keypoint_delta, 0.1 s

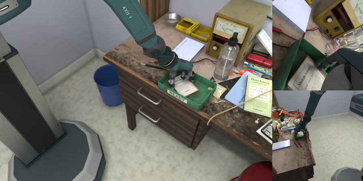R 155 662 588, 10 97 -22, 91 0 42, 50, tips 15 3 125, 15 90 125, 6 45 63. Camera 685, -3 76 65, 100 5 0

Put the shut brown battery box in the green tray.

R500501500497499498505499502t500498500i500502500m500500500
